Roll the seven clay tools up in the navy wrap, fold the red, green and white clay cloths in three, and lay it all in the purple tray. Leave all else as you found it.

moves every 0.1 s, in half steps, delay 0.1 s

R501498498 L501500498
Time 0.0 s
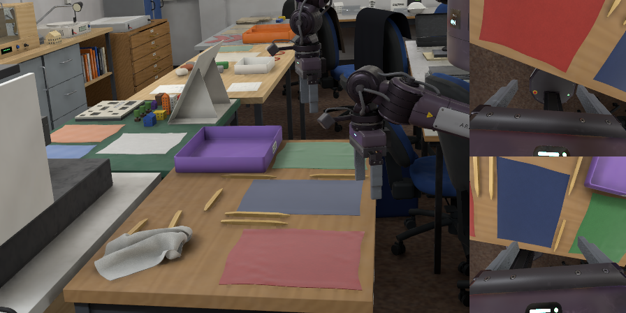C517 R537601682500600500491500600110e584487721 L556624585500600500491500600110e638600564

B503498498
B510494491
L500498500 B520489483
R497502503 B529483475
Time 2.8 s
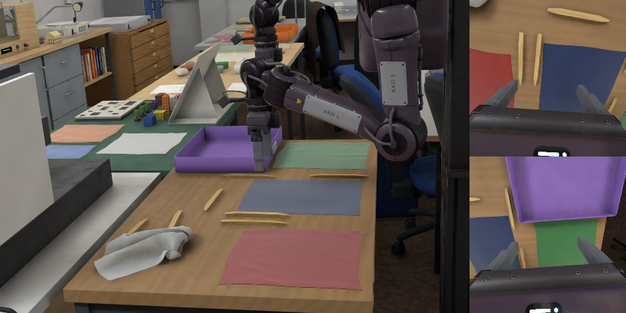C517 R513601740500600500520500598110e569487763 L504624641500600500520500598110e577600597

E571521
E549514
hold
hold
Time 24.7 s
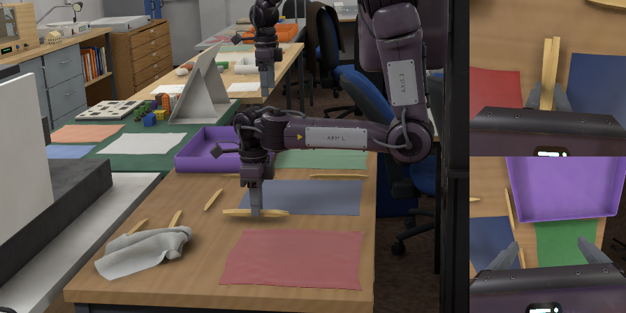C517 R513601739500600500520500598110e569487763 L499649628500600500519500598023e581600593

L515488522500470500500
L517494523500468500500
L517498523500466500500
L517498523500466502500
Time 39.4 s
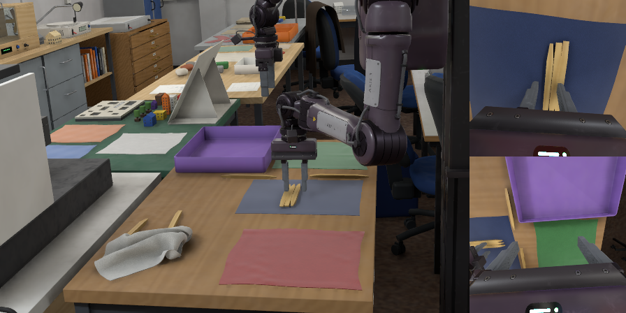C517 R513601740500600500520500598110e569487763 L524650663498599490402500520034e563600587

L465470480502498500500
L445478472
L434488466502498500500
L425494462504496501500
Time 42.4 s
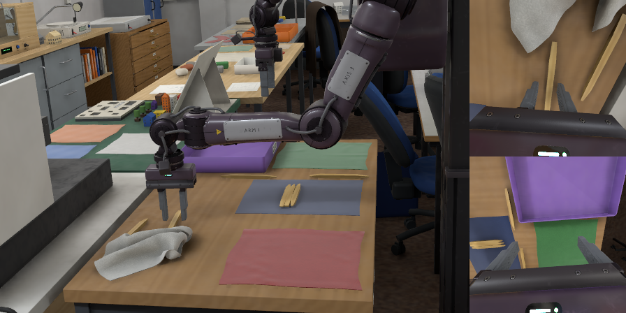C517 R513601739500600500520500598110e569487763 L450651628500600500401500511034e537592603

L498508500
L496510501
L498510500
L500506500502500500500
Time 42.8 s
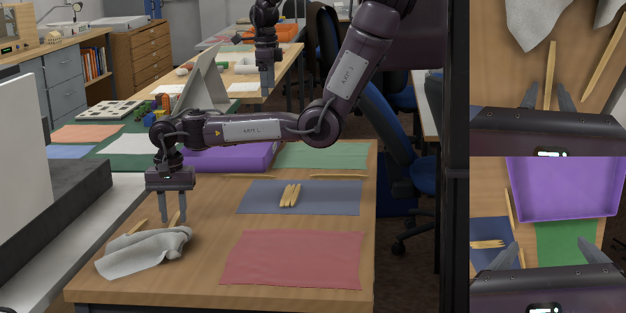C517 R513601739500600500520500598110e569487763 L449653628500600500401500511034e536591603

hold
L502500498
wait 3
L502498498500500500495
hold
hold
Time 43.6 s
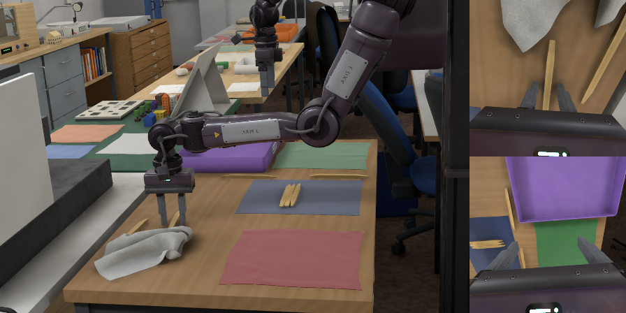C517 R513601739500600500520500598110e569487763 L449654628500600500401500511034e536591604

hold
L502498498500500500495
hold
L502498500500500500495
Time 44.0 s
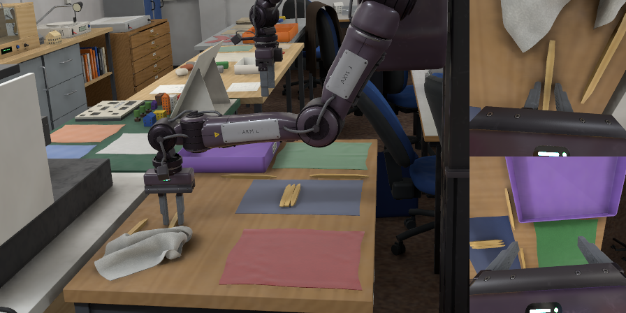C517 R513601739500600500520500598110e569487763 L449654628500600500401500511025e536591604

hold
L502500498500500500495
hold
L502498498500500502495
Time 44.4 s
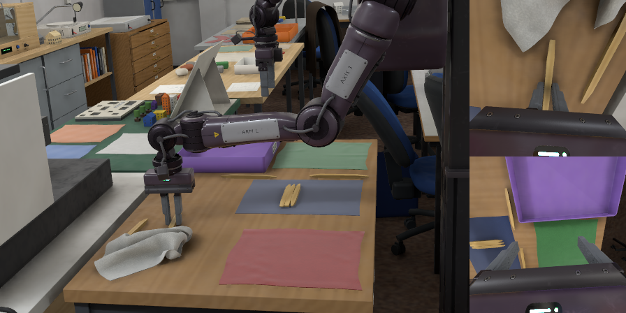C517 R513601739500600500520500598110e569487763 L449654629500600500401500511015e536591604

hold
L502498498500500500497
hold
L502498498500500500497
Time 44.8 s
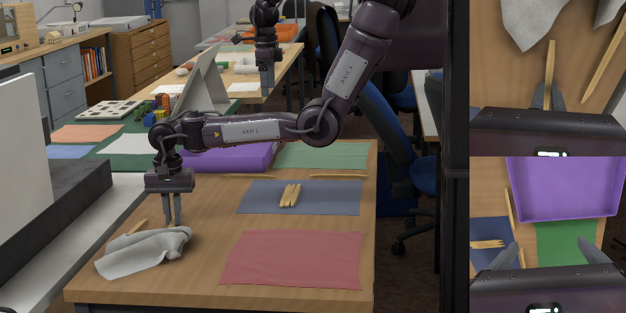C517 R513601739500600500520500598110e569487763 L449654629500600500401500511011e536591604

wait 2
L504496499
L504490501
L509478506
L519468513
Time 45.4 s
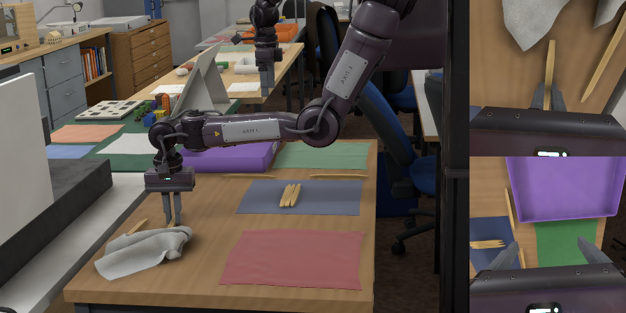C517 R513601739500600500520500598110e569487763 L449653629500600500401500511011e537592603

L535466522500502500500
L551472531500504500500
L563480538502504500500
L569484541502504500500
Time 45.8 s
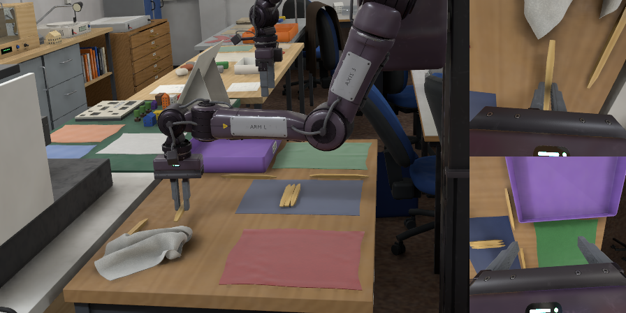C517 R513601739500600500520500598110e569487763 L456647634499600500401499513011e542594603

L571488541500504500500
L573490540500504498500
L575494538500504498500
L575496536
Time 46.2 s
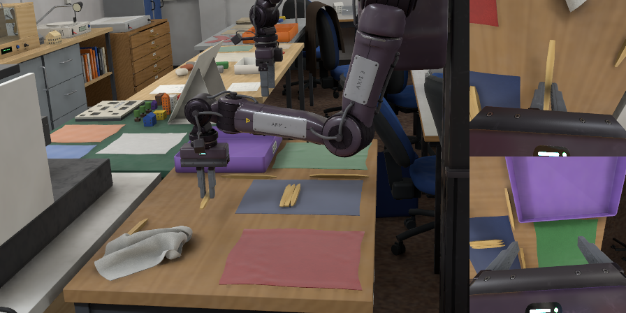C517 R513601740500600500520500598110e569487763 L472644644499600500401499516011e551597601

L576498534500502500500e539510490
L578498531
L580498531
L578498531502502498500
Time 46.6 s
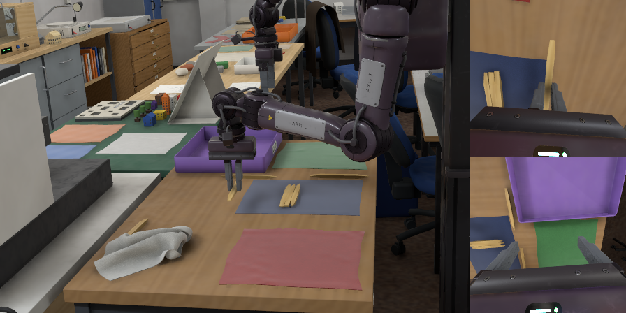C517 R513601739500600500520500598110e569487763 L490643653499600500402499517011e561600596

L578500531
L576500532500502500500
L573500530
L569502527500502500500
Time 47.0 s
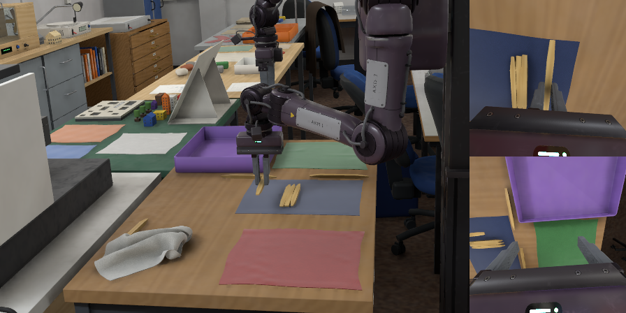C517 R513601740500600500520500598110e569487763 L505643659500600500402500519011e565600592

L555508522
L540514514
L522520508
L508524500
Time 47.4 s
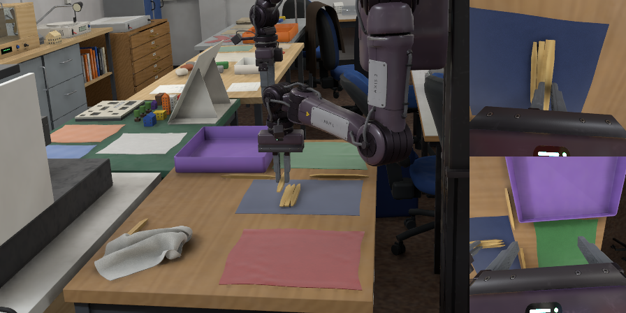C517 R513601739500600500520500598110e569487763 L517645665499600500402499520011e567600590

L504522499
L502518498
L502512498
hold
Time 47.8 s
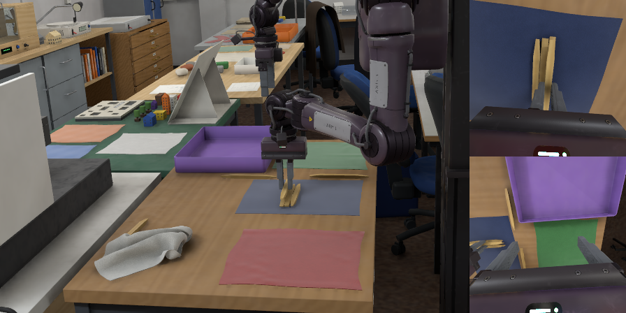C517 R513601739500600500520500598110e569487763 L518650665500600500402500520011e568600590

L502500498
hold
hold
L502498498500502500523
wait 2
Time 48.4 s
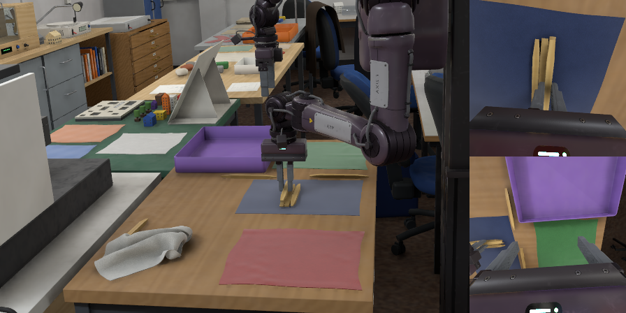C517 R513601739500600500520500598110e569487763 L518651665500600500402500520011e568600590

hold
hold
hold
hold
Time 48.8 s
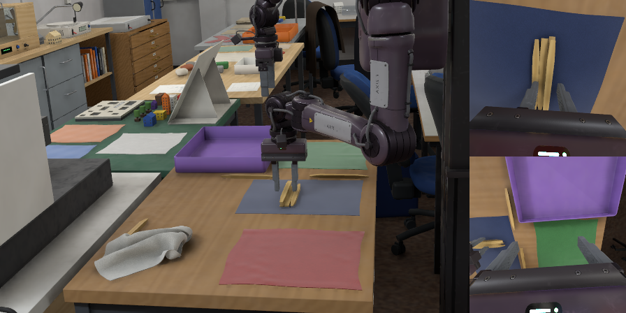C517 R513601739500600500520500598110e569487763 L518651665500600500402500520034e568600590

hold
L502494498
L500488498
L495474495
L488462490
L470464482
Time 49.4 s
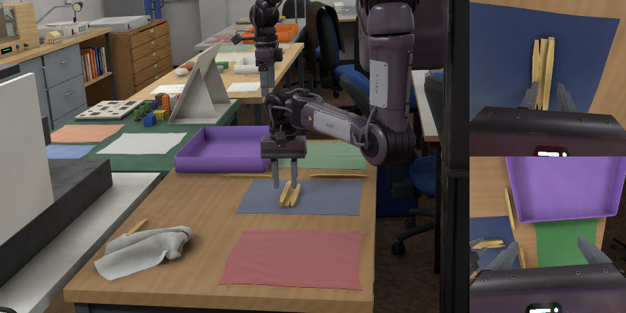C517 R513601740500600500520500598110e569487763 L518648665500600500402500520034e568600590

L452472473
L436484466500502500500
L427494462
L425498460500502500500
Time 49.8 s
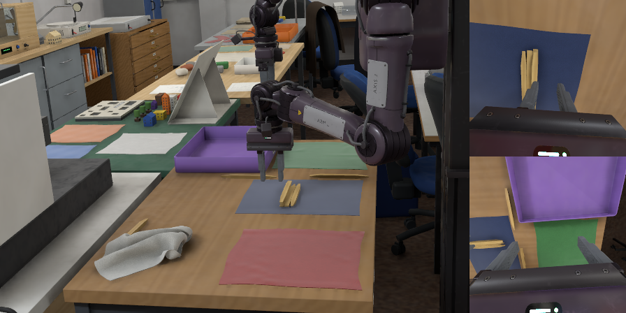C517 R513601739500600500520500598110e569487763 L507642660500600500402500521034e565600591

L424498458
L424498458500502500500
L422498458
L422498458500502502500
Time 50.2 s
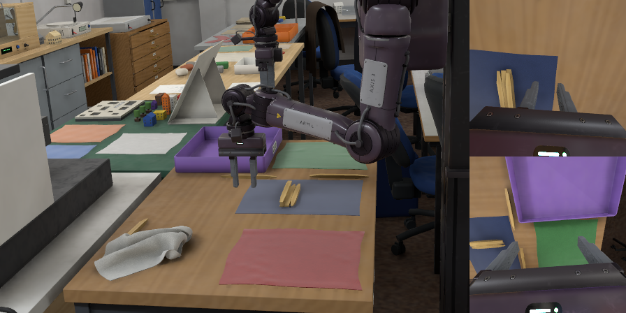C517 R513601739500600500520500598110e569487763 L488642650501600500403501523034e559600597

L422498458500502502500
L424498458500502502500
L424498458500502502500
L422498458500502500500
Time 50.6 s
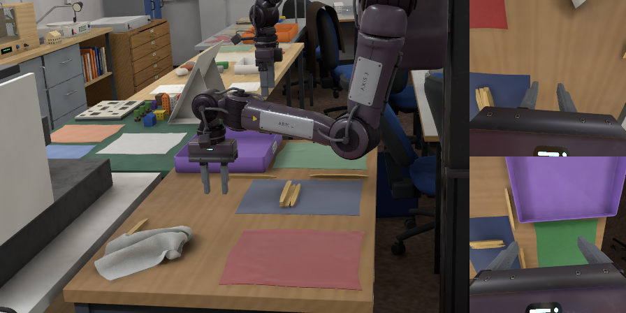C517 R513601739500600500520500598110e569487763 L473642642500600500403500524034e552598600

L422496458500502500500
L424496458500502502500
L424498458500502502500
L424498458
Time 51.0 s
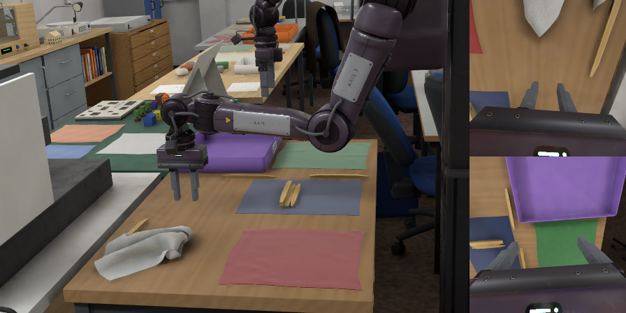C517 R513601740500600500520500598110e569487763 L453642632500600500403500526034e537592603

L424496458500502502500
L424498458
L429500461500502500500
L440508467
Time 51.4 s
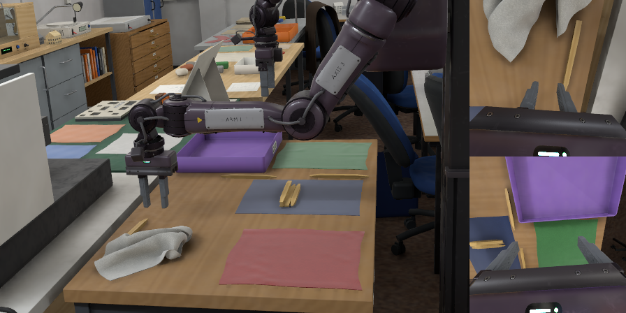C517 R513601739500600500520500598110e570487763 L436642623501600501404500527034e523582603

L454518475500502502500
L474530483
L492538491
L501540496
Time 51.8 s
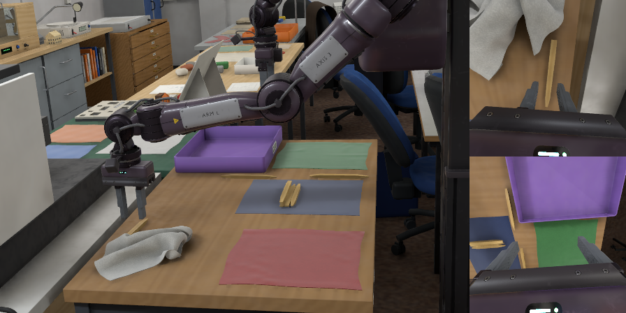C517 R513601739500600500520500598110e570487763 L427646619501600501404500528034e515576603

L504532497
L504520499
L502508500
hold
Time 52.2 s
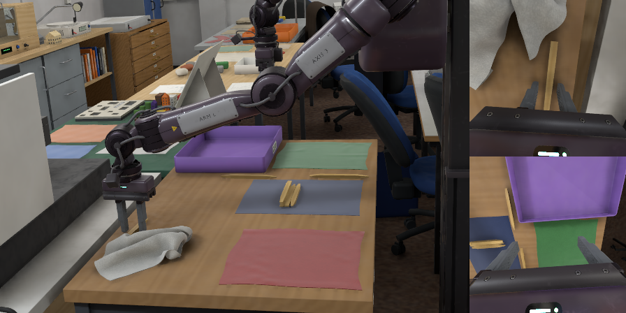C517 R513601739500600500520500598110e570487763 L426654619500600501404500528034e512572604

L505498497
hold
hold
hold
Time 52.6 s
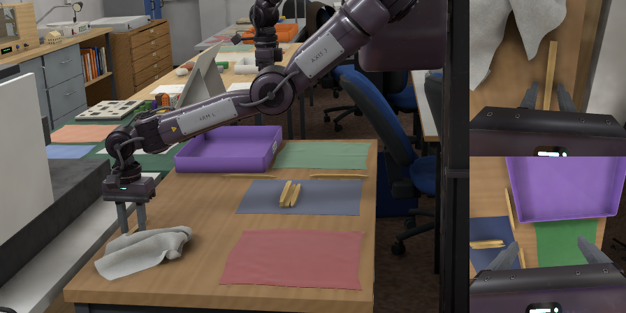C517 R513601739500600500520500598110e570487763 L426654619500600501404500528034e512572603

hold
L506496499
L508496498
hold
hold
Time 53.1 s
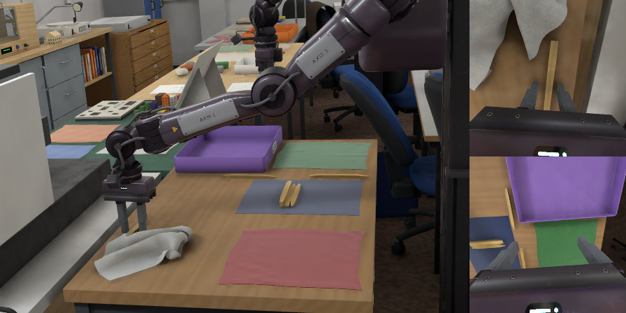C517 R513601739500600500520500598110e570487763 L427654619500600501404500528034e513573603

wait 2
R502502498500498502500
R502506498499498504500
R502510500495496507500
R500514500496494509500
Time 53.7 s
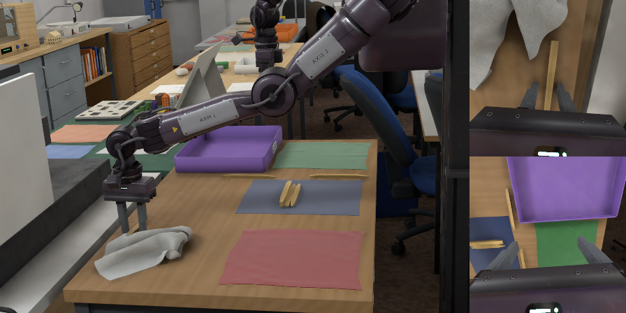C517 R513602739499600499519501598110e570488764 L427654619500600501404500528034e513573603

R498520500494492511500e512526518
R498524498495490513500e517534523
R498528498495490517500e523538524
R498532498494490520500e529542525
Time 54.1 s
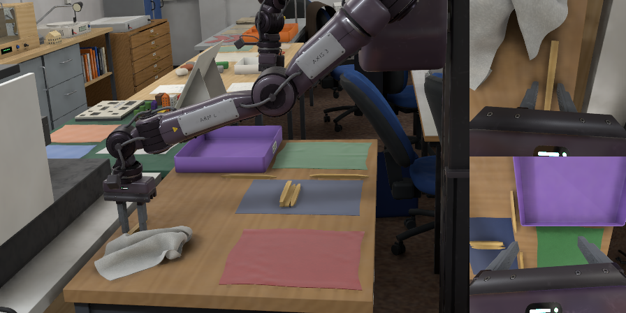C517 R512608739489599494511507599110e576495770 L427654619500600501404500528034e513573603

R497532496494490522500e534550526
R499532494497490525500e540554525
R500534492499492527500e543558522 L504496497
R500534492501494526500e544564518
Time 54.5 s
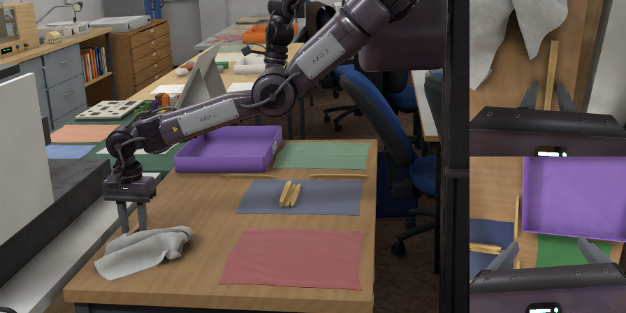C517 R511615739473596489502512599110e586508775 L427654619500600501404500528034e513573603

R502534491503496526500e550568514
R506532489505500525500e557574509
R510532490507504523500
R516530489508506521500e560574494
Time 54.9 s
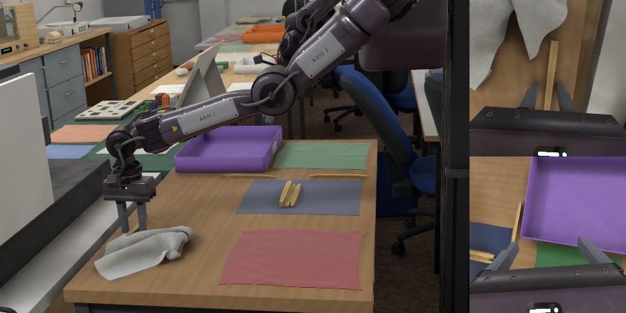C517 R511623737457590490498510600110e596520777 L427654619500600501404500528034e513573603

R520526488512508518500e569584486
R526526489513510514500e567580478
R534526485514512507500e563580469
R539526482513516502500e565582460
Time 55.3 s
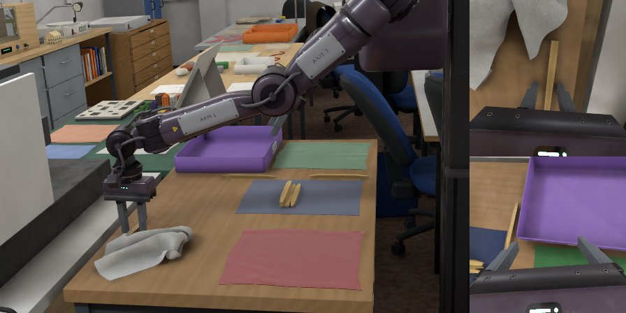C517 R515631735445583502504500600110e614541773 L427654619500600501404500528034e513573603

R543524479512516498500e562578453
R550524474511516492500e558576445
R553522469509516486500e553574438
R556520462507516482500e548570433
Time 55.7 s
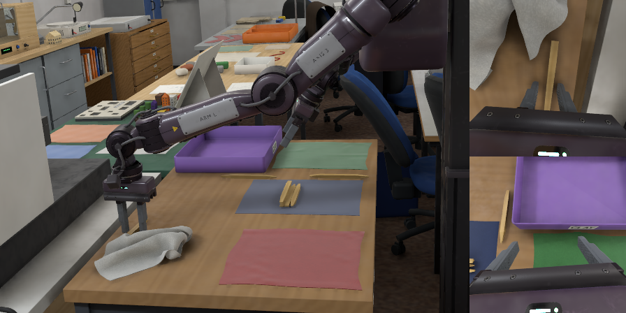C517 R524636731448584514515492599110e624553765 L427654619500600501404500528034e513573603

R558520456502514479500e541562431
R559516449499510476500e538556427
R556512446495508475500e532550426
R554508444493508475500e528546427
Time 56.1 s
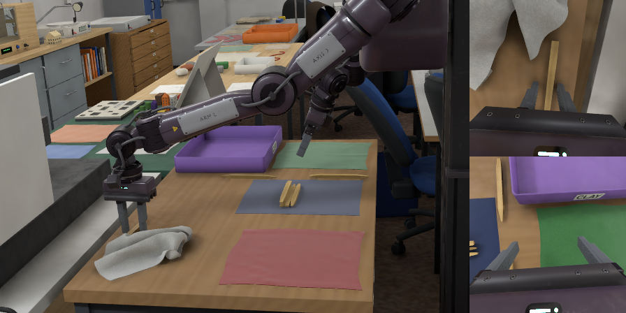C517 R538640720467592520523487596110e635568747 L427654619500600501404500528034e513572603

R552502443491506475500
R549500439487504476500
R542496443487502478500
R536494446486500480500e511524441
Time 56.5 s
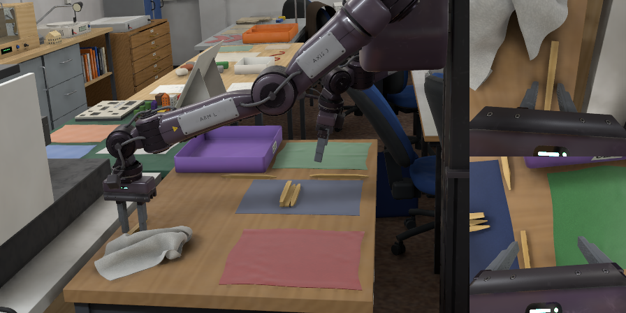C517 R548641708485598513525491596110e640575732 L427654619500600501404500528034e513572603

R531492451487500484500e508520447
R526492458487500486500e507516456
R520492467490500490500e503512465
R515494474493500493500e500510471
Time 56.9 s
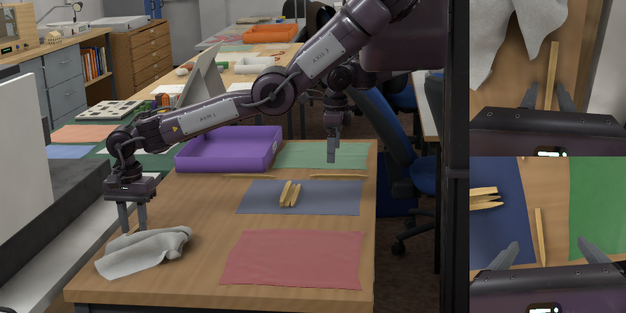C517 R555639698497600503524498597110e642577723 L427654619500600501404500528034e513572603

R511496484495500495500e500508480
R506496491
hold
R502500500
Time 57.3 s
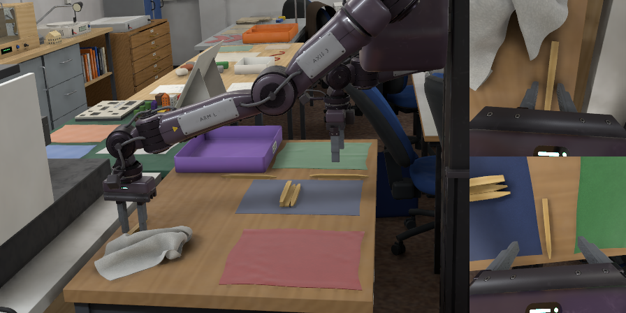C517 R556639695500600500524500597110e642578722 L427654619500600501404500528034e513572603

hold
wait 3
R504498499
hold
hold
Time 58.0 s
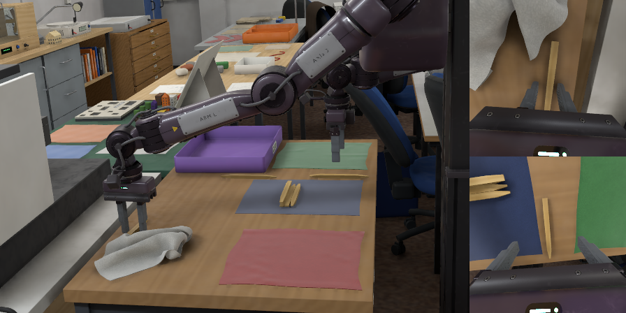C517 R556638695500600500524500597110e642578722 L427654619500600501404500528034e513572603

hold
R502500498500500500460
R502502500500500500460
R502508500500500500460
R504512499
R504516499 L502496502498500500500
